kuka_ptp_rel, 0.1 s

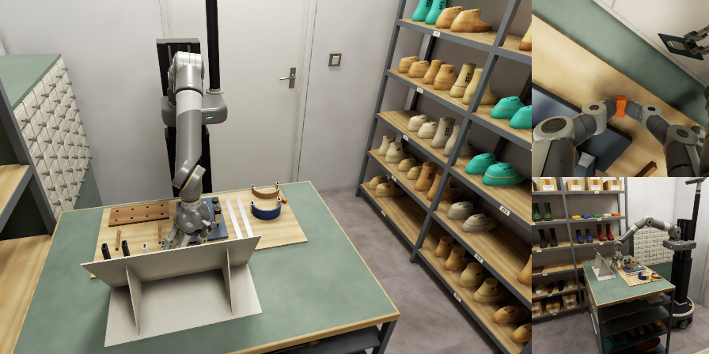R joints -2 62 -9 68 -5 59 34, 748 -43 37, 0 0 -100, 51 -86 0, 8, tips 0 -16 176, 30 107 171, 0 15 178, -30 105 172. Torso joints 863. Base. Camera 1594 -71 858, -80 25 -55, 27 96 4

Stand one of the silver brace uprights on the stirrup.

PTP_REL {A1 0.50, A2 -0.33, A3 -0.05, A4 -0.14, A5 -0.20, A6 0.58, A7 -0.66}
GRIP(0.0)
SET_index({index_x 0.0, index_y -3.1, index_z 1.7})
SET_ring({ring_x 0.0, ring_y -0.6, ring_z 0.9})
